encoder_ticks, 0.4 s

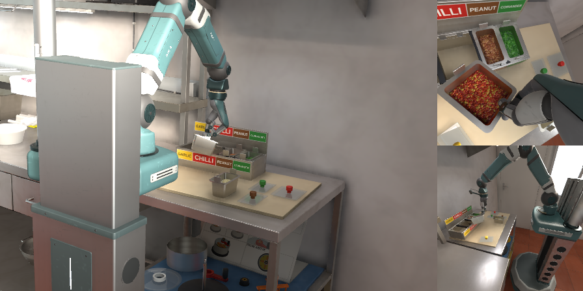R joints -5 31 100 51 65, 544 79 973, -32 52 -79, 38 -70 -61, 0, tips 34 59 115, 19 43 117, 5 40 64. Torso joints 656. Base. Camera -958 -843 1395, 84 48 -25, 51 -86 5
1992,2404,3184,2627,2791,0,34,59,115,19,43,117,5,40,64,656,0,0,2048

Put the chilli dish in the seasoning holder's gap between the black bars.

1939,2495,3038,2689,3137,0,14,49,116,20,46,120,5,40,64,655,0,0,2049
